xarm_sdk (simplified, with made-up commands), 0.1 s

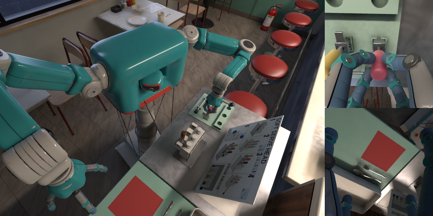R 359 -477 1199, 0 0 -100, 0 100 0, 126, tips 0 -73 123, 72 0 123, 0 72 123, -72 0 123. L 336 211 949, 0 0 -100, 86 -52 0, 18, tips 0 15 123, 15 0 123, 0 -16 124, -17 0 124. Base. Camera 578 -403 1699, -44 43 -79, 66 75 4
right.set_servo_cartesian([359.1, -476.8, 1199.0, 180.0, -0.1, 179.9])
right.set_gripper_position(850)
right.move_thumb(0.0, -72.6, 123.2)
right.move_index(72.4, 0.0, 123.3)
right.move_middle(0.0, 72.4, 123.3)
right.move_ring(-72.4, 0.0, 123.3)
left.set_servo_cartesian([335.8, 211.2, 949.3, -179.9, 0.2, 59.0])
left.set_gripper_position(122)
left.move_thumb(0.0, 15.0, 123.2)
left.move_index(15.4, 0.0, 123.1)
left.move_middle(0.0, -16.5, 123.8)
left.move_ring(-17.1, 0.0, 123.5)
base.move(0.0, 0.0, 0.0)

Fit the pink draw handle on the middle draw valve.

right.set_servo_cartesian([359.2, -476.7, 1199.0, 180.0, -0.1, 179.9])
left.set_servo_cartesian([335.8, 211.6, 950.1, -179.9, 0.2, 59.0])
left.set_gripper_position(0)
left.move_thumb(0.0, -1.3, 114.1)
left.move_index(-5.0, 0.0, 110.5)
left.move_middle(0.0, 6.7, 109.7)
left.move_ring(4.7, 0.0, 110.9)
base.move(0.1, 0.0, 0.0)
